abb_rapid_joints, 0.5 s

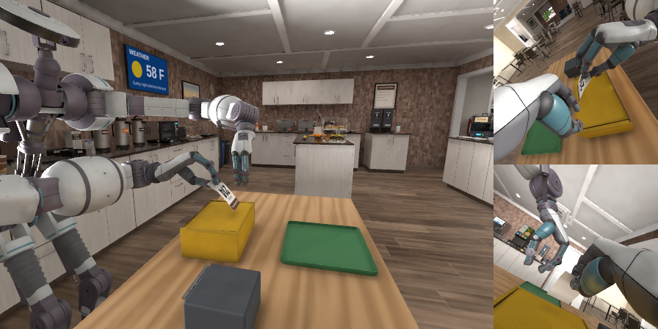R joints 81 37 -90 122 -36 -82 94, 716 1 187, 85 6 -53, 53 3 85, 0, tips 22 51 152, 29 67 154, 5 68 154. L joints 109 44 -92 91 106 -53 -32, 769 111 173, 0 0 -100, -31 95 0, 20, tips 21 -38 153, 30 -78 154, 6 -78 154. Torso joints 490. Base. Camera 1016 -677 379, -27 95 -19, 96 27 0
T_ROB_R: MoveAbsJ [81.4,37.3,-89.9,122.2,-35.6,-81.8,93.6], vmax, fine, tool0;
T_ROB_R: g_MoveTo 0.0;
T_ROB_R: Set_thumb [21.7,51.2,151.8];
T_ROB_R: Set_index [29.3,67.2,154.0];
T_ROB_R: Set_middle [5.5,68.3,154.2];
T_ROB_L: MoveAbsJ [108.6,44.5,-91.7,90.7,106.3,-53.4,-32.4], vmax, fine, tool0;
T_ROB_L: g_MoveTo 20.0;
T_ROB_L: Set_thumb [21.0,-37.5,153.3];
T_ROB_L: Set_index [29.5,-77.8,154.2];
T_ROB_L: Set_middle [6.0,-78.1,154.2];
Set_torso [490.1];
Set_base [0.0,0.0,0.0];

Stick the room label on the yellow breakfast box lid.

T_ROB_R: MoveAbsJ [79.6,35.9,-90.8,118.8,-38.0,-82.3,94.4], vmax, fine, tool0;
T_ROB_R: Set_thumb [21.7,57.2,149.8];
T_ROB_R: Set_index [29.1,60.8,151.7];
T_ROB_R: Set_middle [6.5,64.3,152.2];
T_ROB_L: MoveAbsJ [108.3,42.5,-91.8,90.2,105.4,-52.9,-31.2], vmax, fine, tool0;
T_ROB_L: g_MoveTo 20.2;
T_ROB_L: Set_thumb [20.9,-37.6,153.4];
T_ROB_L: Set_index [29.5,-78.5,154.3];
T_ROB_L: Set_middle [6.0,-77.8,153.9];
Set_base [0.0,0.2,0.0];
